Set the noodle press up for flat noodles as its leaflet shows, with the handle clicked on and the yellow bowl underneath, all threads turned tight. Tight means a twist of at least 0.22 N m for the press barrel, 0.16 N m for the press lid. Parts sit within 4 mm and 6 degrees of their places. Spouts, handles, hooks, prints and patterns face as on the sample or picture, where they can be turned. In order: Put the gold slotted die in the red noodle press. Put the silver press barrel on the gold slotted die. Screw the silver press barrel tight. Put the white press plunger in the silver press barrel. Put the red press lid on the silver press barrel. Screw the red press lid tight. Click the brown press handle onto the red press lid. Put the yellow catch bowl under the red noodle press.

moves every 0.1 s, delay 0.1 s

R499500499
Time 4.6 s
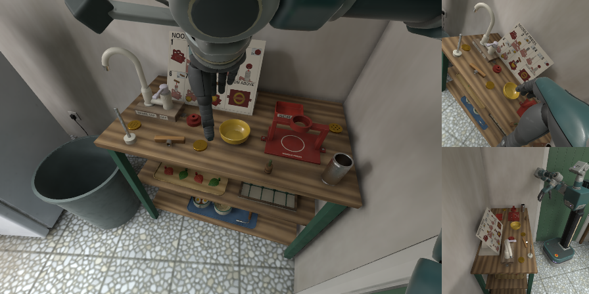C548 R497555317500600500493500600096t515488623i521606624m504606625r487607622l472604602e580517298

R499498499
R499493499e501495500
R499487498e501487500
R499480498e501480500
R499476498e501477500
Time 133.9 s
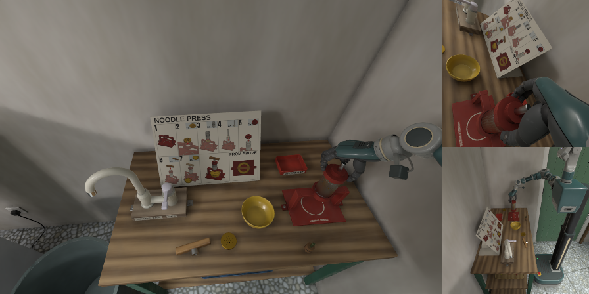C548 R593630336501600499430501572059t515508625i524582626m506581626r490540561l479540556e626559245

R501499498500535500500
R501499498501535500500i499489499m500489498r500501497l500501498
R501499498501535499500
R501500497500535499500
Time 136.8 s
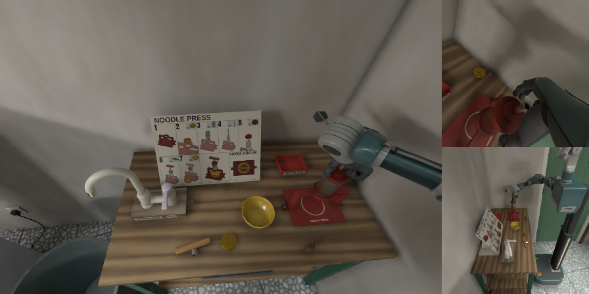C548 R594630334499600500597501523076t515501624i523592626m507593625r490541565l479540560e619571265

R500499499500442500500
R499499500501441500500
R499499501501443500500
R498500501501446501500
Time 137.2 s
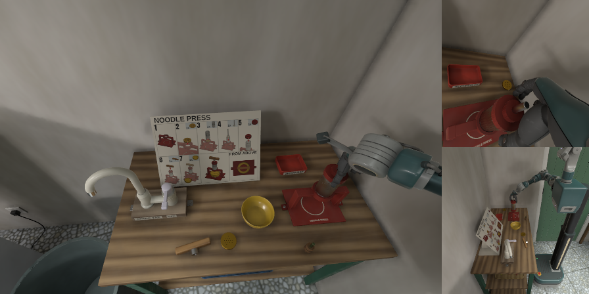C548 R594630335500600499554501584076t515501624i523592626m507593625r490541565l479540560e625562250

R498499501501453501500
R499498501501460501500
R499498501501464500500
R500499500501466500500
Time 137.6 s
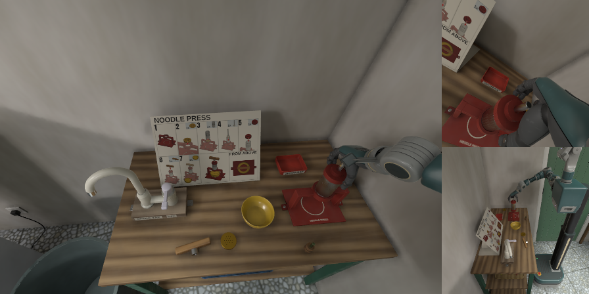C548 R594630336500600498494502600076t515501624i523592626m507593625r490541566l479540560e626556241

R499499500501466500500
R498499500501466500500
R497499500501465500500
R497500500500461500500
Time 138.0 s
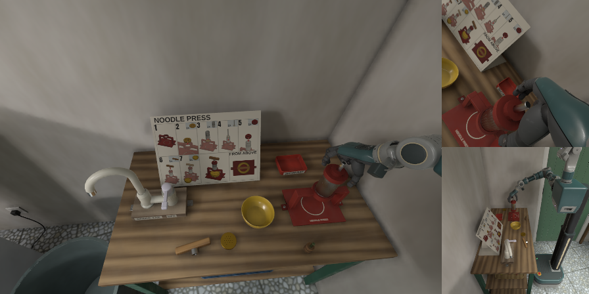C548 R594630336501600499450501586076t515501624i523592626m507593625r490541566l479540560e626556241

R497499500500456501500
R496499500501450501500
R496499499501445500500e490521540
R496499499501442500500e486520545
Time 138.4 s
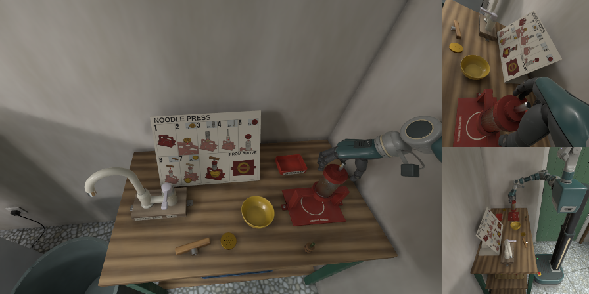C548 R593630336500600500409500541076t515501624i523592626m507593625r490541566l479540560e625562250

R497498499500440500500
R497499497500440499500
R497499497500440499500t500501500m500499500
R498500497500440499500t500506500i500496500m500495500
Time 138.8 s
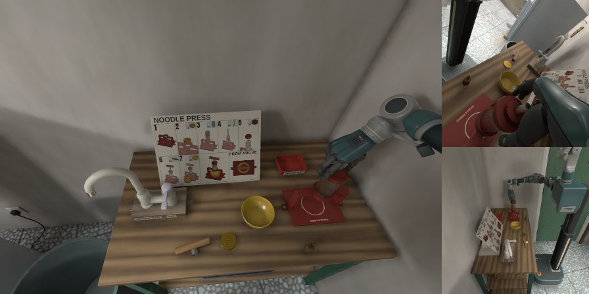C548 R592629336499600501408500461076t515501624i523592626m507593625r490541566l479540560e618570267

R499500497500440499500e478504535
R499500496500454498500t500506500i500496500m500495500
R499499496500476498500t500505500i500496500m500495500
R499500496500507499500t499500500i500496500m500495500
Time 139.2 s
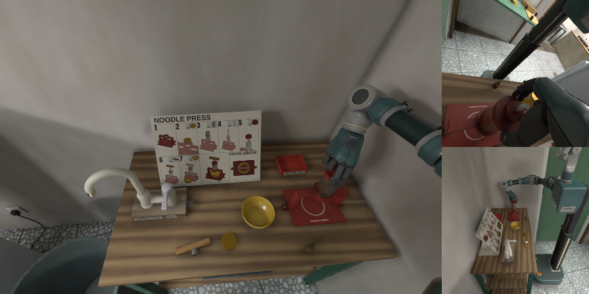C548 R591630335499600501455500411066t515506624i523587626m507587625r490541566l479540560e611572280

R499500498500535499500t499500500i500496500m500495500
R500500499500553499500t500501500i500496500m500495500
R501499500499560500500i500496500m500495500
R501499500500561500500i500495500m500499500e522488460
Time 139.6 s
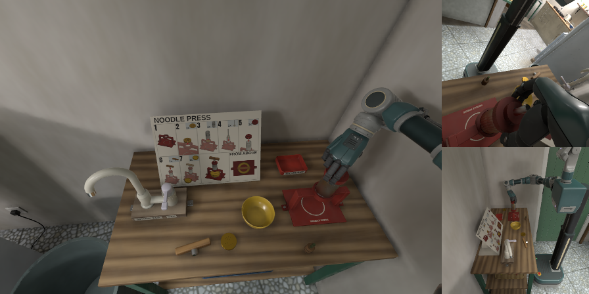C548 R591630335500600501419501441062t514505624i523582626m506581625r490541566l479540560e614572275

R501499501500561500500i501500500
R501499501500561500500t502510500i500497499m500496499r500500499l500500499
R501500500500562500500t502517499i499493499m500492498r500500497l500500497
R501499499500558500500t502521499i499490499m499489498
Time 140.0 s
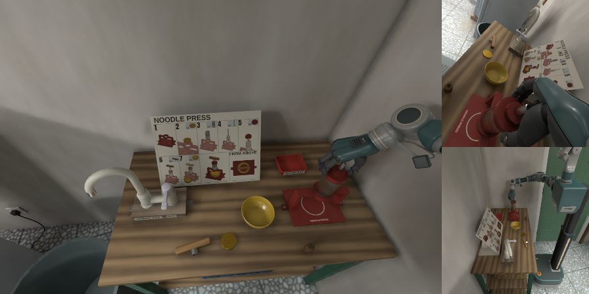C548 R592630336501600499402501519060t514506624i524582625m507581625r490541565l479540559e622567259

R501499499501553500500r500500497l501500497
R501499499501548500500t502520499i499489499m500488498r500500497
R501499498501543500500l501501498
R500499498500538500500i499488499r500501497l500500498
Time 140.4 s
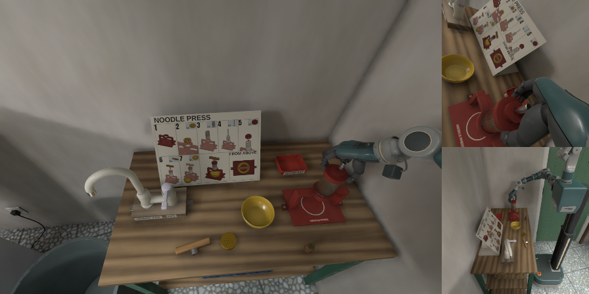C548 R593630336501600499438501578058t514508624i524582625m506581625r490540561l479540555e626559245

R500499498500535500500
R500499497500535500500r500501497l500500498
R500499497500535500500
R500499497500535500500
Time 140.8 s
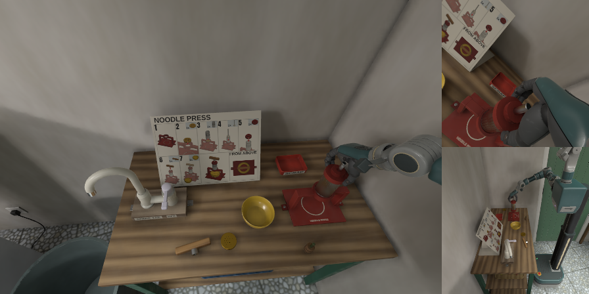C548 R593630336500600499482501598058t514508624i524582625m507581625r490541558l479540553e626555240

R499500497500537499500r500501498l500501499
R500499497500544499500
R500499497500550499500
R500499497500556500500
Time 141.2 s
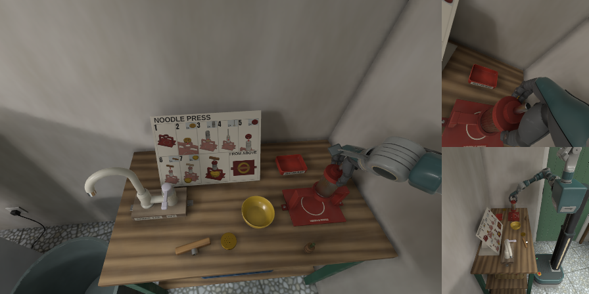C548 R594630335500600499536501593058t515508624i524582625m507580625r490542556l478541552e626558243

R500499497500558500500e489525542
R500499497500560499500t499520498r499501500l500501499
R499499496499557499500t499516499i499491499m500491498r500501500
R499499496499540499500t500507500i500497500m500497500l501500500
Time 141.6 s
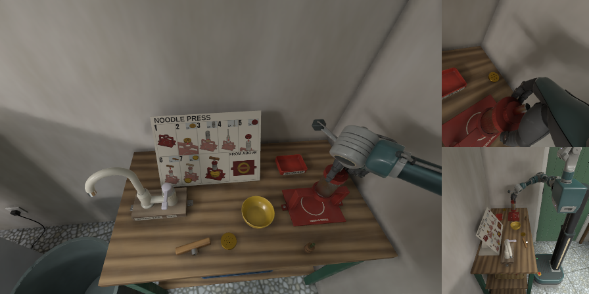C548 R594630335499600500592500539058t515507624i524581625m507579625r490543556l478542551e622568258

R499499496499519499500t501500500i500501500m500501500r500499500l500499501
Rt501500500i500502500m500502500r500499500
Rt501500500i500503500m500502500
Rt500499500i500503500m500503500
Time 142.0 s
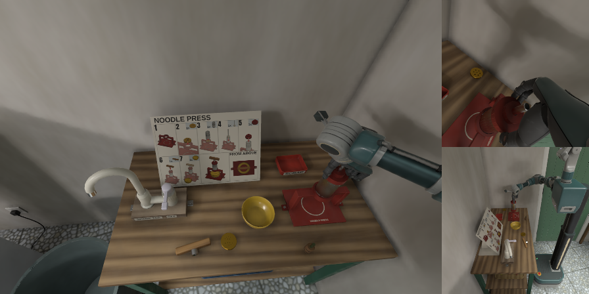C548 R594630334500600500599500514062t515505624i524583625m507581626r490542556l478541552e619572266

Rt500496500i500506500m500506500r500500501l501500501
Rt500493500i499508500m500510500r500498503l500500503
Rt500495500r500498506l500500503
Rt499500500l500499503
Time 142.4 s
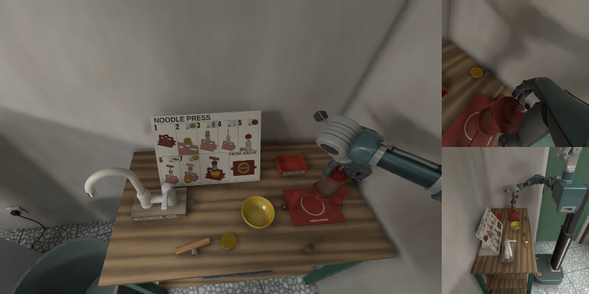C548 R594630334500600500599500514076t515499624i524590625m507590626r490541558l478541554e619572266

R499499499500484500500t500503500
R500499500500463501500r500500502l501498503
R501499499501447500500r500500502l501499503
R500499499501443500500r500500502
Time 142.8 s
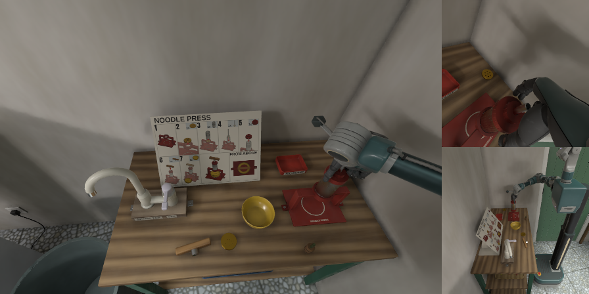C548 R594630334499600499590501544076t515501624i524592625m507592626r490540563l478539557e621570261

R499499500501442500500r500500502l501500502
R498499501500442501500r500500502l500500501
R498499501501447501500l500500501
R499498501502455501500
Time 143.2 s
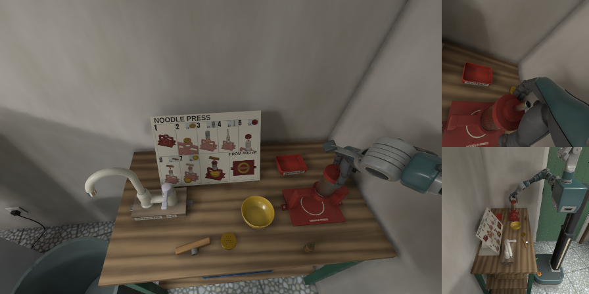C548 R594630335500600498532502595076t515501624i524592625m507592626r490540566l479539559e626559245

R499498501502461500500
R499499501501464500500
R498499501501465500500
R498499500501466500500
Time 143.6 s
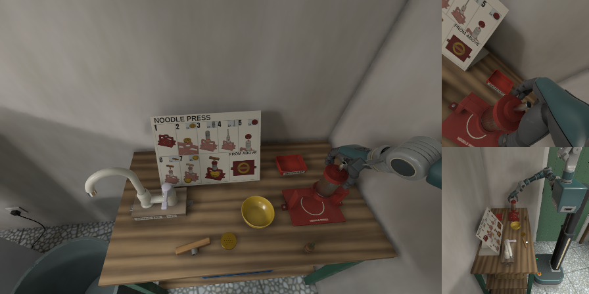C548 R594630336501600499479501598076t515501624i524592625m507592626r490540566l479539560e626555240

R498499500501465500500
R498499500500463500500
R497499500500460501500
R496499499500456501500
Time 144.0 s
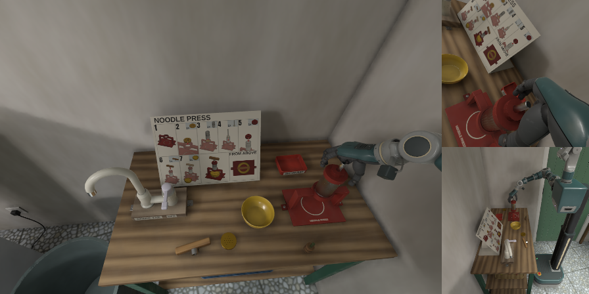C548 R594630336501600499435501576076t515501624i524592625m507592626r490540566l479539560e626557243

R496499499501449500500e493521534
R496499499501444500500e489521540
R496499499501442500500
R497499498500442500500
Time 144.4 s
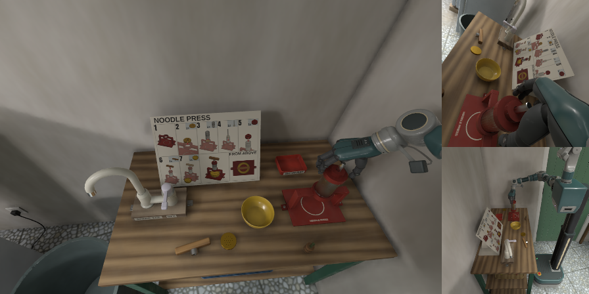C548 R592630336500600500401500516076t515501624i524592625m507592626r490540566l479539560e623565255

R497499498500442499500
R498500497500442499500
R498500497500442499500e477508539
R499499496500442499500t500505500i500495500m499495500
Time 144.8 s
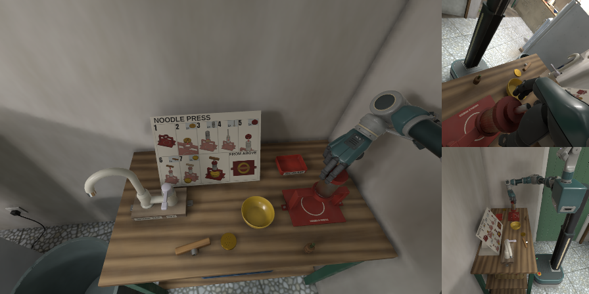C548 R591630335499600501420500441076t515501624i524592625m507592626r490540566l479539560e615572272

R499499496500442498500e483495528
R499499496500452498500t500505500i500495500m500495500e489488519
R500499497500472498500t499500500i500495500m500495500e495487510
R500500497500501499500i500495500m500495500
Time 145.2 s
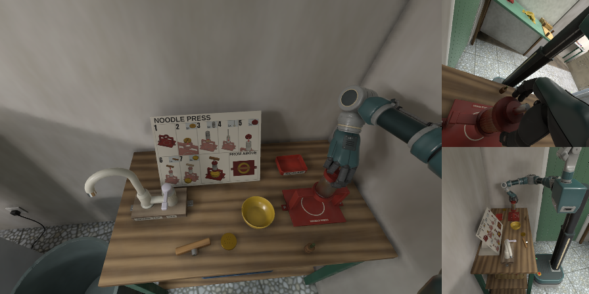C548 R591630334499600500478500402066t515506624i523586625m506587626r490540566l479539560e610571282

R500500498500530499500t500499500i500495500m500495500
R500500500500551500500i500495500m500495500e511500484
R499500501500559500500i500495500m500495500
R499500501500561500500t500501500i500499500m500499500
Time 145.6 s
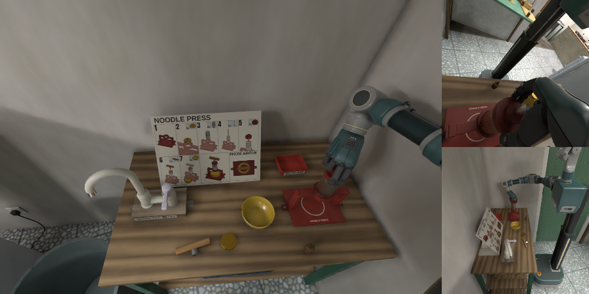C548 R591630335500600500439500421062t515504624i524581625m506581626r490540566l479539560e612569280

R499500501500560500500t500508500i500497500m500497499r500500499l500500499
R500499501501560500500t501516500i499494499m500494498r500500497l501500497
R501499501501561500500t502521499i499491499m500490498
R501499500500561500500r500500497l501501497
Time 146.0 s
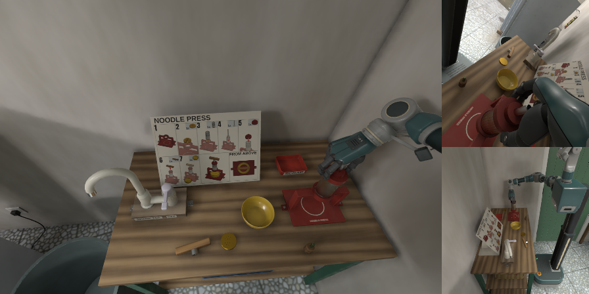C548 R592631336501600500400501491059t515506624i524581625m506580625r490540564l479539558e619567266

R501499500500561500500t502520499i499489499m500489498r500500497l501500497
R501499500501556500500r500500497l500500498
R501499499501548500500r500500497l500500498
R501499499501541500500
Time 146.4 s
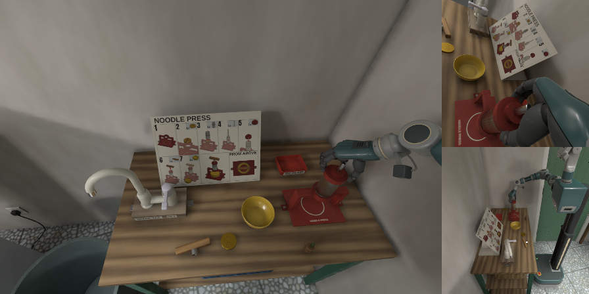C548 R592631336501600499424501564059t515507625i524581625m506580625r491540560l479539555e625561248

R501499498500538500500r500501497l500501498
R500499498500536500500
R500499498500535500500
R500499497500534499500t500519499r499501499l500501499
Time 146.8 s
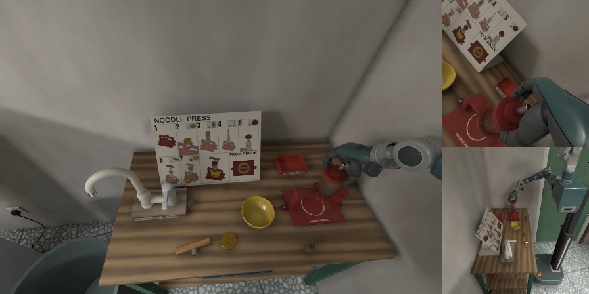C548 R593631336500600499465501594059t516507625i524581625m507580626r491541557l479540552e626557241

R500500497500536499500
R500500497500539499500
R500499497500541500500t500519498r500501499l500501499
R500499497500547500500
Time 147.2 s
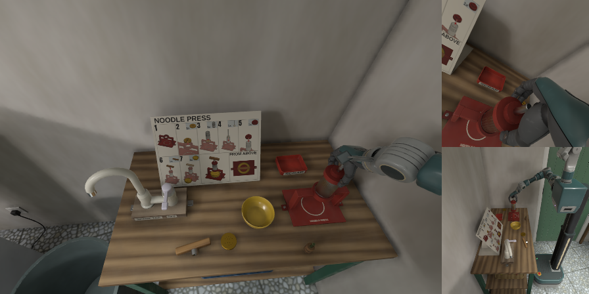C548 R594631336500600499516501599058t516507625i524581625m507580626r490541557l478541552e626557241

R500499497500554499500
R500499497500559499500e491522542
R500499496499559499500t499516499i499490499m499490498r500501500
R500499496499542499500t500507500i499496500m500496499
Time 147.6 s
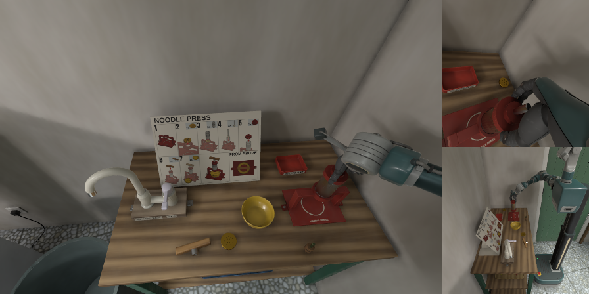C548 R594630335499600500578501562059t516507624i524581625m507580626r490542556l478542551e624563253

R500499496499521499500t500501500i500501500m500501500r500499500
R500499495t501500500i500502500m500502500r500499500
R500499496t500499500i500503500m500502500
Rt500499500i500503500m500503500
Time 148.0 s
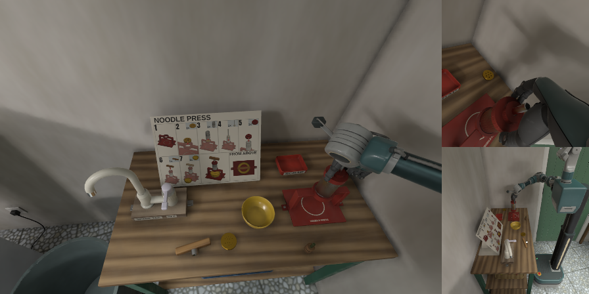C548 R594630334500600500593500538062t516505624i524583626m506581626r490542556l478542551e621567261

Rt500496500i500505500m500505500l500500501
Rt499494500i500508500m500510500r500498503l500499501
Rt499496500r500499506l501498505
R499499499500498500500t499499500i499504500r500499505l500499503
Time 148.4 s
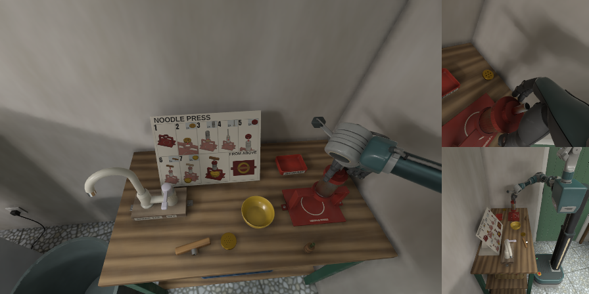C548 R594630334500600499593500538075t516500624i524590626m507589626r490540558l478541552e621567261

R499499499501482500500t500502500l501499505
R499499500501461500500t500502500r500500502l501499504
R500499500500446500500r500500502
R499499500500442500500r500500502l500500502
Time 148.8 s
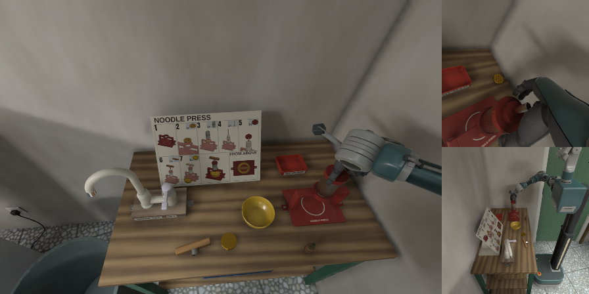C548 R594630335500600499575500566076t515501624i524592626m507592625r490540563l479539558e623565255

R499499500501446501500r500500502l500500501
R498499501501452501500r500500502
R498499501501456501500
R498499501501460500500
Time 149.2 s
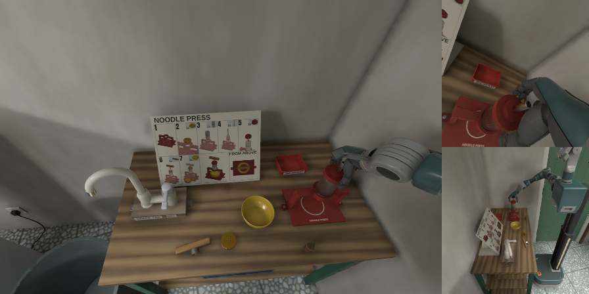C548 R594631335500600498513502599076t515501624i524592626m507592625r490540565l479539559e626557242

R499498501502464500500
R499498500501466500500
R499499500501466500500
R498500500500464500500
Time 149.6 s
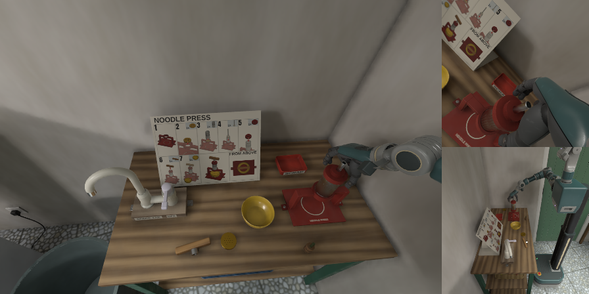C548 R594630336501600499464501593076t515501624i524592626m507592625r490540566l479539559e626556240

R497499500500463501500
R496498500501459501500
R496499499501453500500
R496499499501446500500e492516537
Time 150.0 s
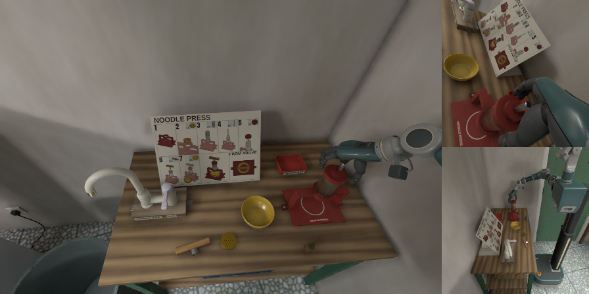C548 R593630336501600500421501562076t515501624i524592626m507592625r490540566l479539559e625559246

R496499499500443500500
R497499499500442500500
R497500497500442500500
R497500497500441499500
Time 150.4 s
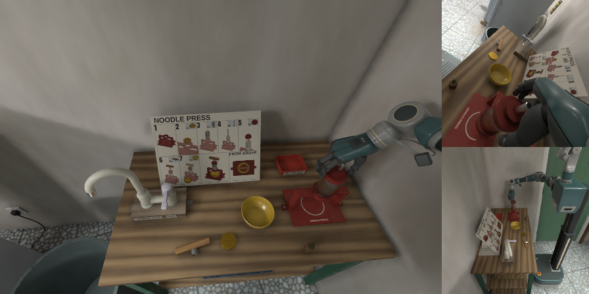C548 R592630336500600501401500489076t515501624i524592626m507592625r490540566l479539559e621566262

R498499497500441499500e477507542
R498499497500442499500t500505500i500496500m500495500
R499499496500442499500
R499500496500451498500t500505500i500496500m500495500
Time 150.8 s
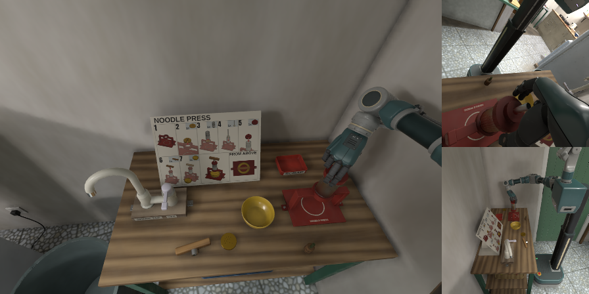C548 R591630335499600501439500421071t515504624i523590626m506590626r490540566l479539559e613570277

R499499496500472498500t500505500i500496500m500495500
R500500496500490499500t499500500i500496500m500495500
R500500496500497499500i500496500m500495500
R499500498500508499500i500496500m500495500
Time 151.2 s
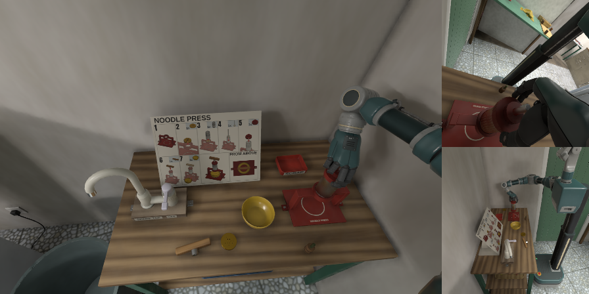C548 R592630334499600500471500404064t515505624i523585626m506583626r490540566l479539559e610570282

R498500500500530499500i500496500m500495500
R499500501500550500500i500495500m500495500e512498482
R500500501500558500500t501501500m500500499
R501499501500560500500t501507500i500498499m500497499
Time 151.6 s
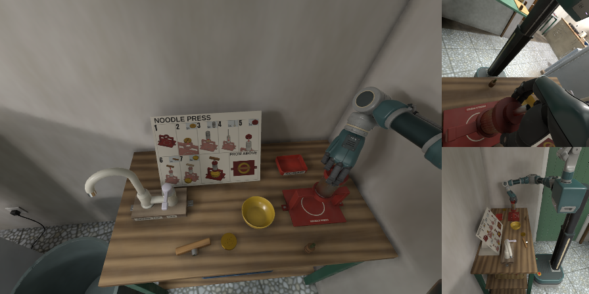C548 R591631335500600500432500427062t514504624i524581626m506580626r490540566l479539559e612570278

R501499501500559500500t502518500i499493499m500491498r500501498l500500498
R501499501501559500500t502528498i499488499m499485497r500500497
R501499501501559500500t503530497i499485499m499484496r500500497l501500497
R501499500501560500500t502530496i498484498m500483496r500500497
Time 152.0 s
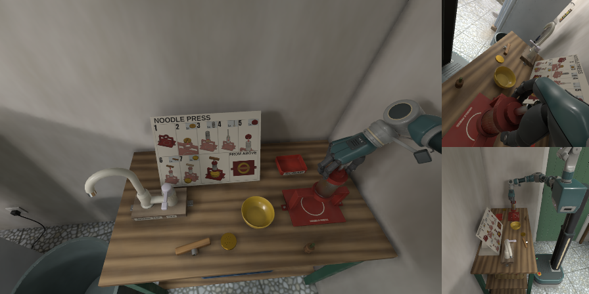C548 R592631336501600500400501498059t514507625i524581625m506580625r490540563l479539557e620568264

R501499500500560500500r500500497l501501498
R502499499501555500500r500500497l500500498
R502499499501547500500r500500497l500500498
R502499498501540500500
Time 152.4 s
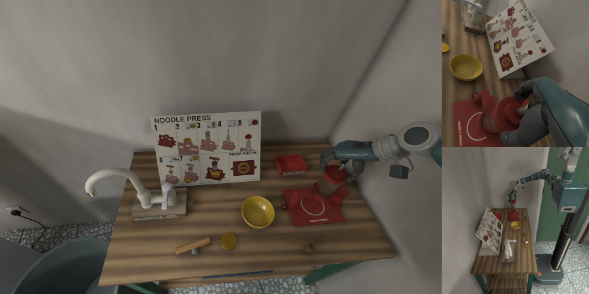C548 R593631336501600499427501569058t514507625i524581626m506580625r490540560l479540554e625560247

R501499498501536500500r500501498l500501498
R501500498501535500500
R501499498500535500500
R501499498500535500500r499501499l500501499
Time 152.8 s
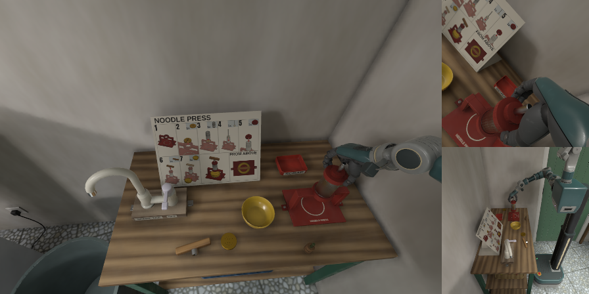C548 R593631336500600499469501595058t514507625i524581626m506580625r491541558l479541552e626556241

R500500497500537499500
R500499497500539499500
R501499497500542499500r500501499l500501499
R501499497500548499500
